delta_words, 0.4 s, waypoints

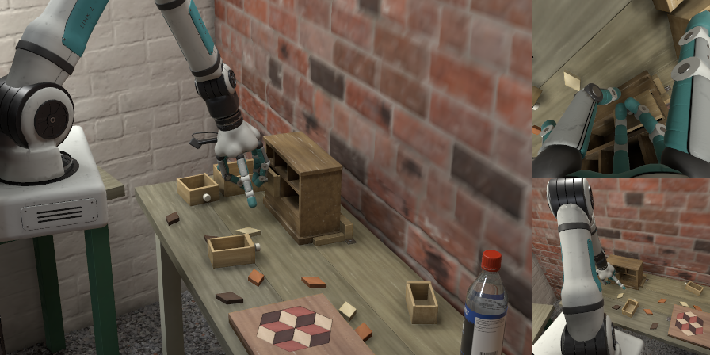R -35 761 1728, 29 95 10, 89 -31 34, 12, tips 0 -14 147, 109 -36 133, 8 11 146, -8 11 146, -111 -36 131. Base. Camera 1579, 0 40 92, 100 0 0

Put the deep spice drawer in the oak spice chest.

R right 11 away 4 tipaway 0 open 1t500500500i503499497m500501500r500501500l498500497
